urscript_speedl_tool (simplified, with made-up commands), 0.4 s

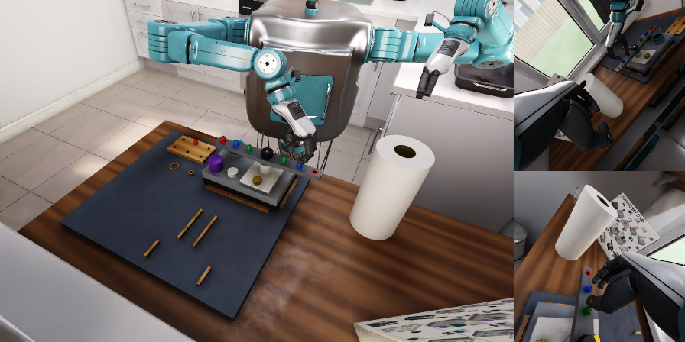R 112 477 577, 0 100 0, 60 0 -80, 24, tips 15 27 124, 24 66 125, 6 67 125. L 427 370 682, 0 100 0, 62 0 79, 12, tips 17 -27 106, 18 -66 108, 7 -43 74. Base. Camera 650, 2 68 73, 100 -2 0

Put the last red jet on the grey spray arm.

right: speedl(in_tool([-0.065, -0.203, -0.009, -0.01, 0.00, -0.22]), a=5)
right: rq_move(190)
right: set_thumb([0.000, 0.000, 0.000])
right: set_index([0.000, 0.000, 0.000])
right: set_middle([0.000, 0.000, 0.000])
left: speedl(in_tool([0.000, 0.000, 0.000, 0.00, 0.00, 0.00]), a=5)
left: rq_move(221)
left: set_thumb([0.000, 0.000, 0.000])
left: set_index([0.000, 0.000, 0.000])
left: set_middle([0.000, 0.000, 0.000])
set_base([0.000, 0.000, 0.000])
